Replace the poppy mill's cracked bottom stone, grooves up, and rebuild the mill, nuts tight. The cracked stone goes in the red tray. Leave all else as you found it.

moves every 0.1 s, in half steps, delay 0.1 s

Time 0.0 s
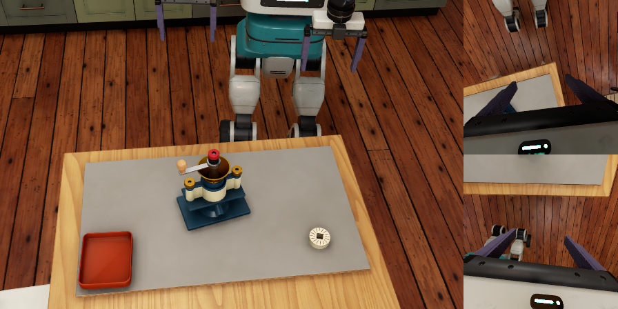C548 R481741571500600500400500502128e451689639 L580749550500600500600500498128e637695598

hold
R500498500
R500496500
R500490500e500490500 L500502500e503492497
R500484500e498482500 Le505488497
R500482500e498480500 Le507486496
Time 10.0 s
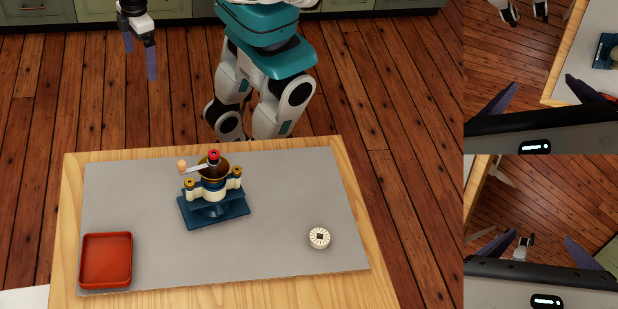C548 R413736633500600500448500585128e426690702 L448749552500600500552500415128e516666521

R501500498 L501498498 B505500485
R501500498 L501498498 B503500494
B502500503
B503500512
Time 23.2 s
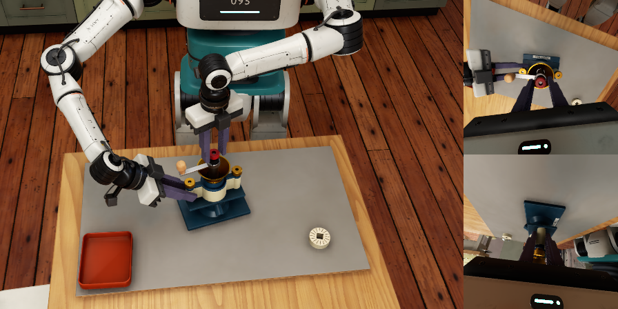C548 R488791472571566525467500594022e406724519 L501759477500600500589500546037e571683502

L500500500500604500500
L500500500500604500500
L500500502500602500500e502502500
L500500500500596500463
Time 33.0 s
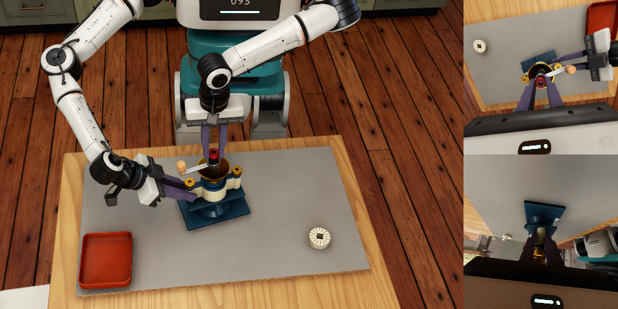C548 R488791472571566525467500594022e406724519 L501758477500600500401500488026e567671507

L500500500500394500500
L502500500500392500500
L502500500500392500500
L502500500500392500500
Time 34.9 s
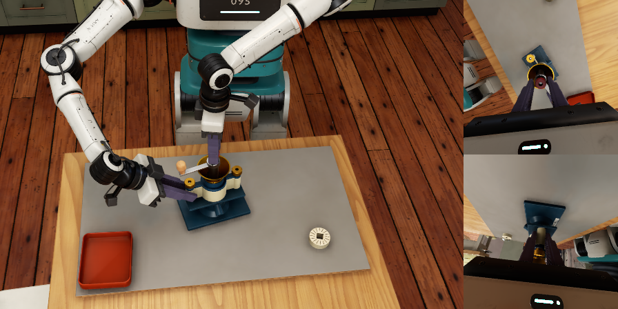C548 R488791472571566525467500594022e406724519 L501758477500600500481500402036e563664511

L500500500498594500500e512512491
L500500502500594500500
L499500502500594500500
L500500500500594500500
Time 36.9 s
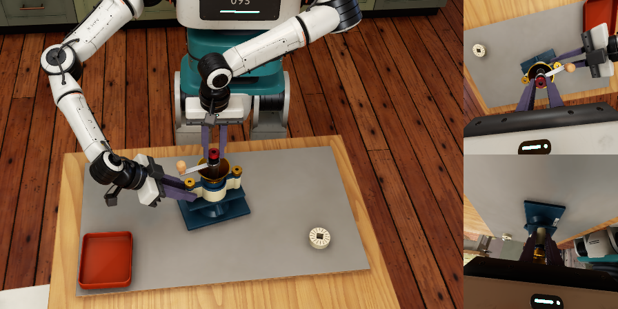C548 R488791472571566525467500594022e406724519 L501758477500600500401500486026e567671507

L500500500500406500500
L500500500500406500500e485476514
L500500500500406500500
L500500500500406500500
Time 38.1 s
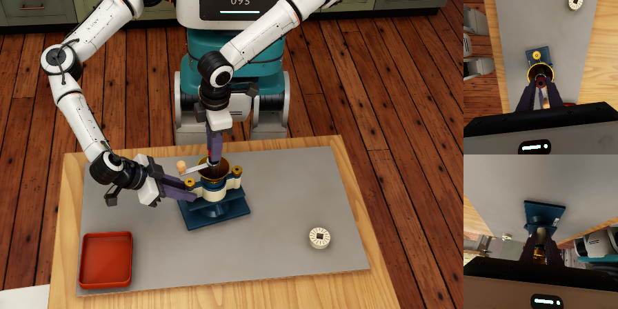C548 R488791472571566525467500594022e406724519 L501757477499600500527500404026e560660514

R498500500500498500514 L500486500
L502472500
L507462494500504500500
L518456488502510500500
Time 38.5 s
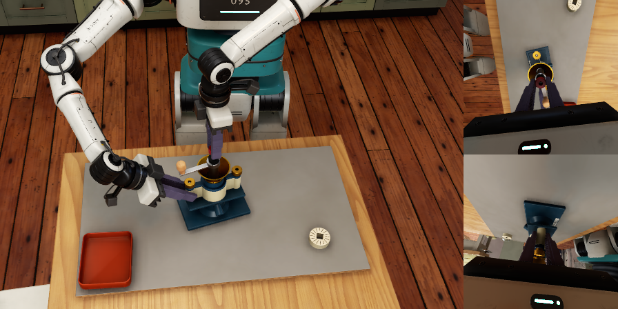C548 R488791472571566525467500594022e406724519 L501754477499600500527500404026e561659514

L538462477502518500500
R500498498 L556480467500526500500
R493490496 L560512466500526500500
R482480492 L552542469500524498500
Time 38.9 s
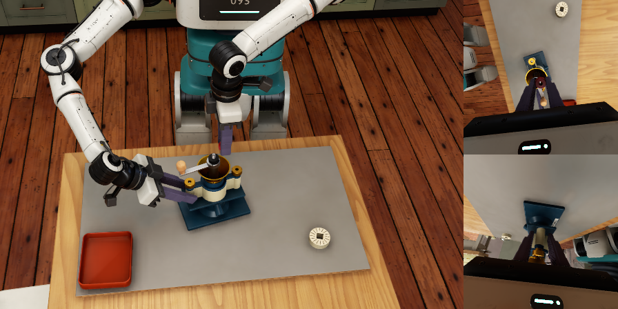C548 R487791472571566525466500594036e406724519 L509747472499600500514500401026e568657514

R464468488 L550568470500524498500
R453456482 L552586467500526500500
R448448479 L556596467498526500500e538562471
R449444483500498500504 L556596467498526500500e543572472
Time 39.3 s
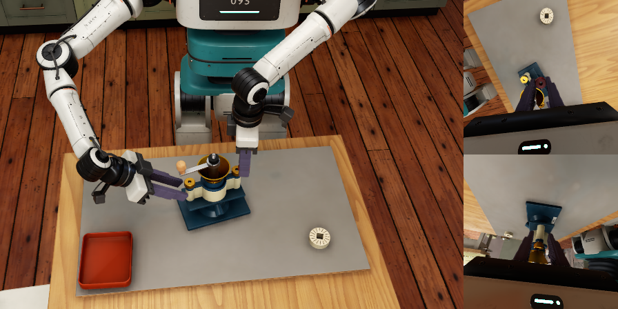C548 R480784470571566525466500594036e404721520 L521761465500600501494501400026e575666509

R463432490499492504500 L554594467500526500500e543584474
R483418496497486507500 L555594465498526500500
R501404504494478512500 L558596466498526500500
R513398511493468516500 L554594467498526500500e524580490
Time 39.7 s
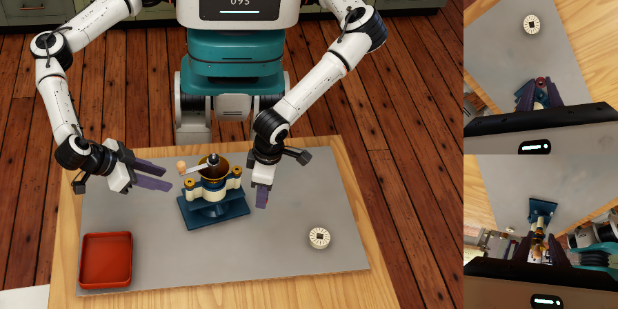C548 R472769467567568528461500592040e402714519 L533782457500600501474501403026e584683503

R524412517488456519500 L550588470498524500500e521582493
R534438521483444524500 L545580473498520500500e507564496
R540470523475434526500 L527566483498514500500e495550497
R544494523469426524500 L510554491
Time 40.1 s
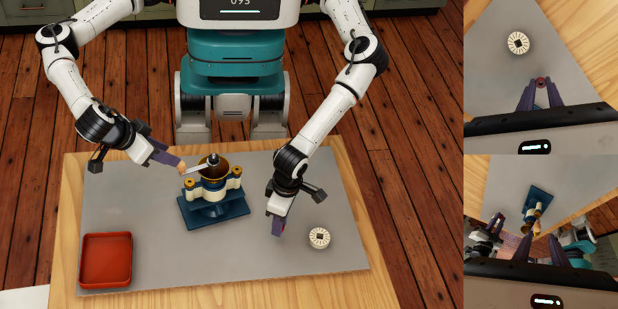C548 R477750470545580539434500575040e411702510 L545802450499600501457500410026e587700501

R548508520466424520500 L503538497
R551512517463426517500e552472478 L500524500
R553514514461426509500e542472484 L500510500
R554514510460426503500e532486488 L500506500500500500500
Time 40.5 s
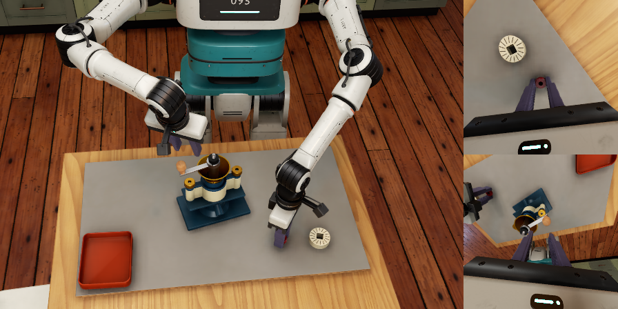C548 R487750475508595531404500526040e425695503 L547811449500600500454500411027e586706501

R551514509465436498500e519494494
R545510508472448494500
R532506505481462496500
R519504502489478496500
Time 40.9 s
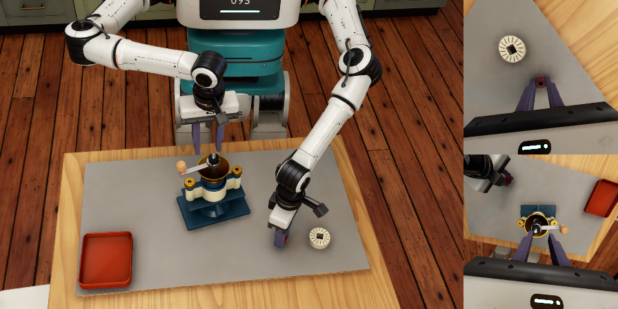C548 R498753477499600505403500477040e430693501 L547811449500600500454500411026e586707501

R508504500497490497500
hold
hold
hold
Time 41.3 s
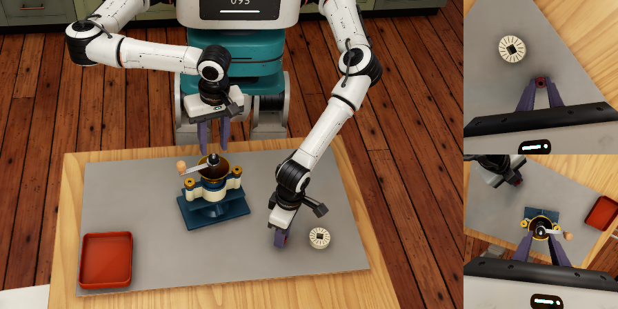C548 R501754478500600500406500466040e430693501 L547811449500600500454500411026e586707501

R501508498 L498506500500500500514
R501518496
R501528498
R500532498 L500504500
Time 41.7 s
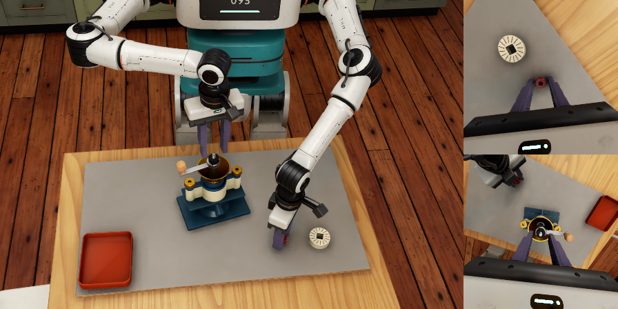C548 R501756477500600500406500466040e430694501 L546812449500600500454500411040e586707501

R500528500
R500520500498500500460 L500498500
R500510500 L500490500
L500478500
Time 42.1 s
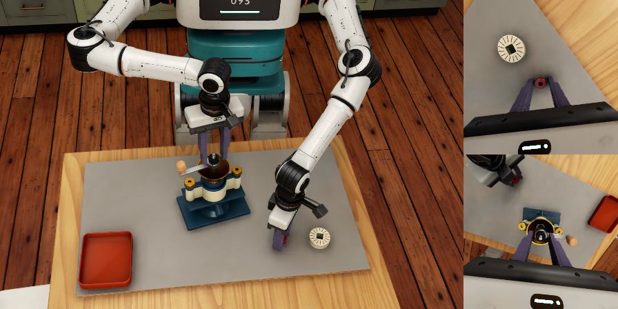C548 R501762477500600500406500466040e430697501 L546812449500600500454500411040e586707501

L500462500
L500450500
L500458500
L500474500
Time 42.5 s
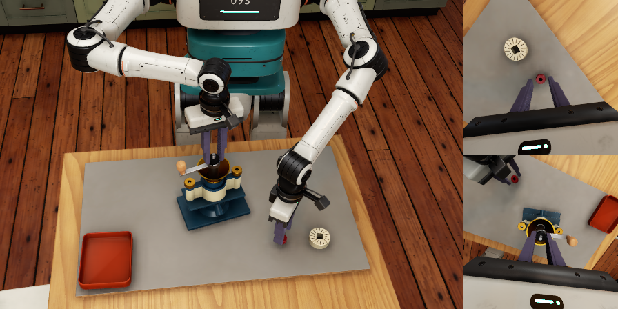C548 R501762477500600500406500466025e430697501 L546803449500600500454500411040e588702501

L500488500
R500498500 L500496500
R500492500
R500484500
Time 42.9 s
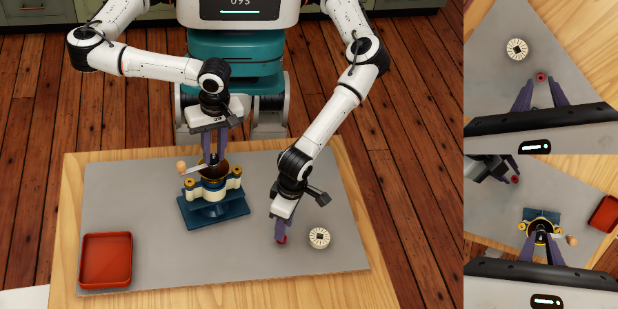C548 R501762477500600500406500466025e430697501 L546801449500600500454500411040e589699502

R500472500
R500464500
R500470500
R500480500
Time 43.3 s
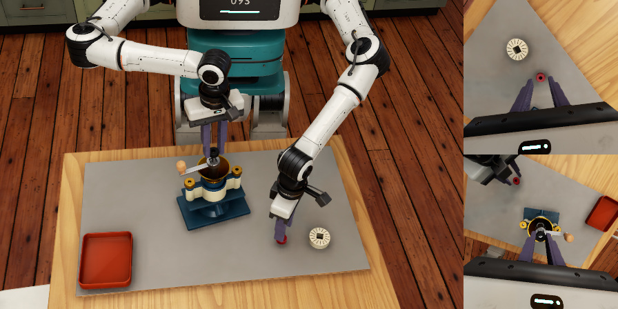C548 R501755477500600499406500466025e430694501 L546801449500600500454500411040e589699502

R500490500
R500496500
hold
hold
R489500498500504500500 L495494503500506500507
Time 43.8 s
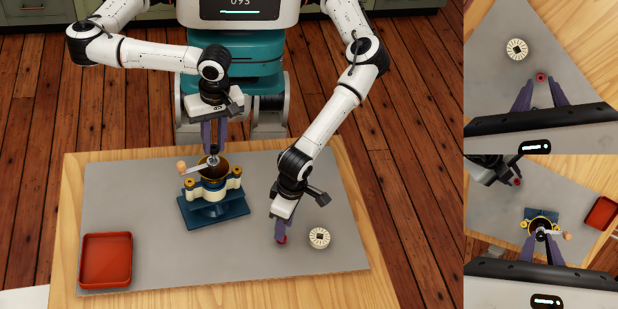C548 R501753477500600499406500466025e430693501 L546801449500600500454500411040e589699502

R474498496500506500500 L489484507500516500500
R451494491500510500500 L482470510500528500500
R429492488502516500500 L473458515500540500500
R408492484502522500500 L462444523500556500500
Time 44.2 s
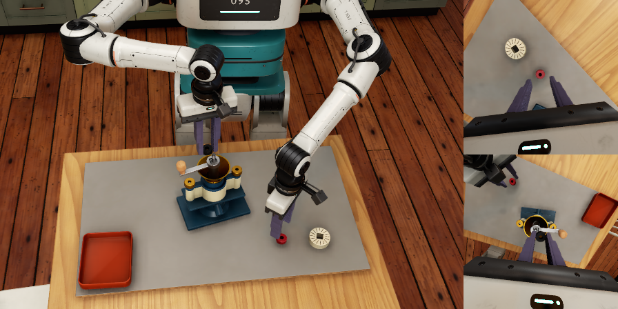C548 R495752476500600499404500471025e425693503 L544797451499600500444500417047e589697502

R395496481500524500500 L453432529500568500500
R393510480500526500500e428504545 L448424533500576500500
R395528481500526502500 L444420532500580500500
R406552483500522502500 L446420531502582500500
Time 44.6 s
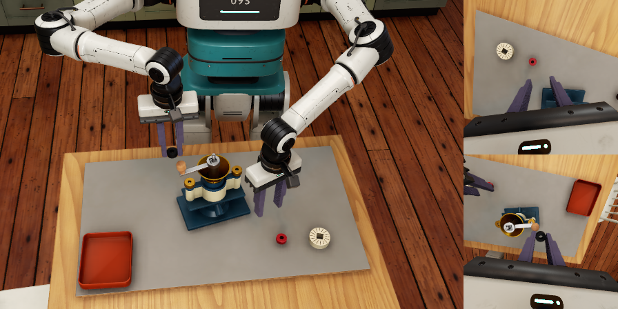C548 R473752472501600500401501489025e409694512 L534783457500600500411499455047e588689502

R418572484500520502500 L446420533502582500500
R429584486498518500500 L444420533500580500500
R436592488498516500500 L446420533500580500500
R440594487498516500500 L448426533502580500500e471468507
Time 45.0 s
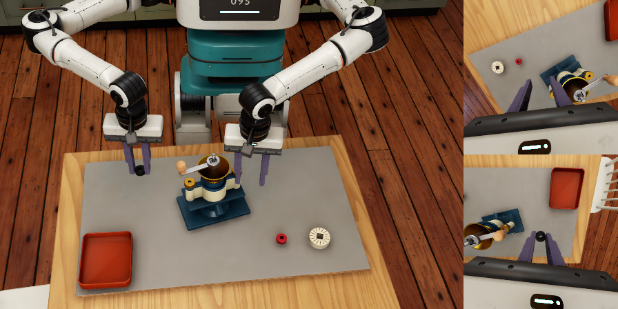C548 R454767469500600501400500505025e399700520 L522764464500600499401500516047e584681503

R440594487498514500500 L448436531502578500500
R440594487498514500500 L446460531500576500500
R440592489500516500500 L446486531500576500500
R444586490500514500500 L453508527502566500500
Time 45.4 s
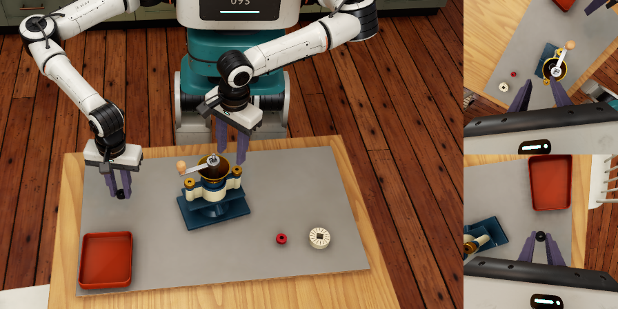C548 R440788466500600500401500516025e396708525 L510751471500600499428501569047e577675505

R453578490498512500500 L464518523502554500500
R472566494e504516499 L475516516500536502500
R489552498 L486510509500520502500
R498536499500502502500 L493504504500510500500
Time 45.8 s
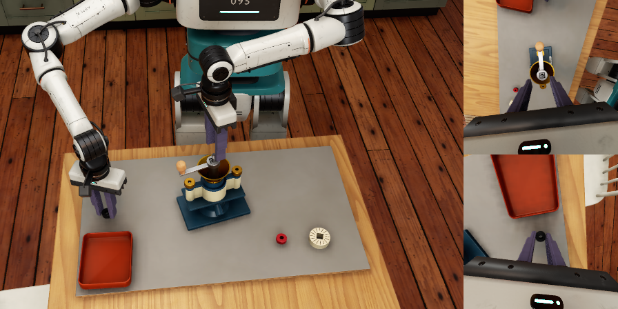C548 R430806465500600500403500525025e396713526 L502753477500600500462500593047e571678504

R500524500
R500510500 L500500500
hold
hold
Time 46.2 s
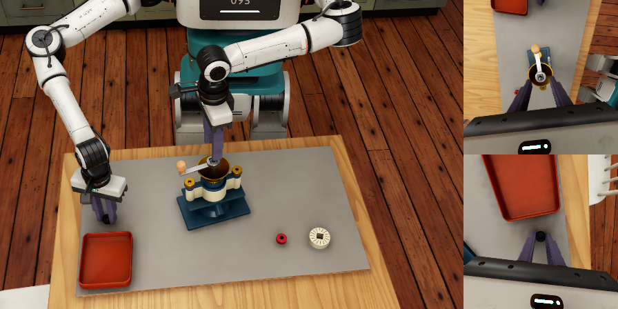C548 R430811464499600500403499526025e397715525 L501754477500600500467500594047e570679504

hold
R500506500500500498515 L500512498
L500526498
L500542498
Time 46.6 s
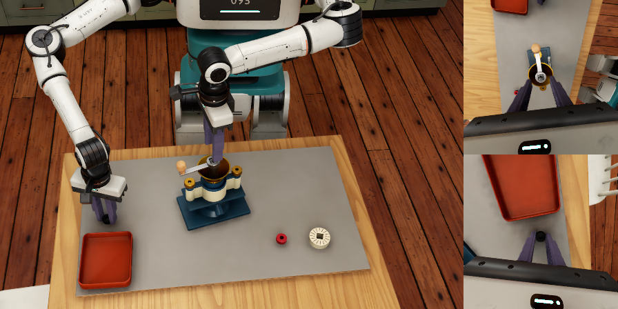C548 R430811464500600500403500526025e397715525 L501755477500600500467500594047e570679504

L500550498
L500542498500500502500
L500526500500500502460
R500490502 L502510501500500500460
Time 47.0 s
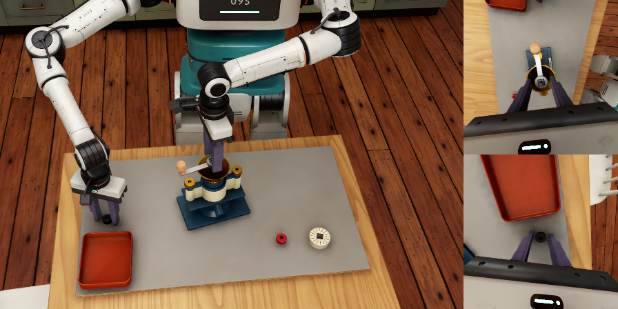C548 R430812464500600500403500526040e397716525 L501765477500600500467500594047e570684502

R500480502 L500504500500500500460
R500466500
R500458498 L500500500500500500460
R500464500
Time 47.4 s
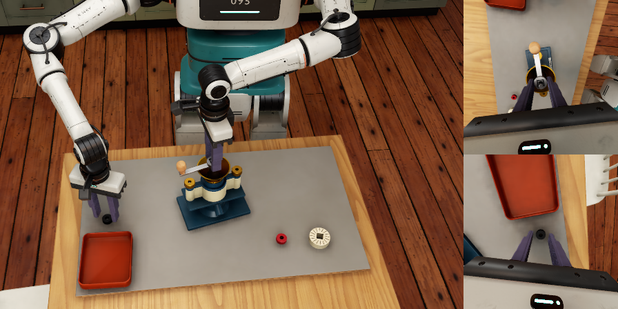C548 R430808465500600500403500526040e396714526 L501766477500600500467500594034e570685502

R502476500
R500488500
L500498500
L500490500
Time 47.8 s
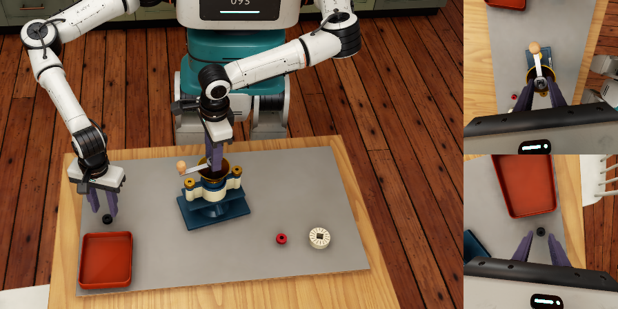C548 R430802464500600500403500526040e395712527 L501766477500600500467500594034e570685502

L500476500
L500458500
L500448500
L500454498
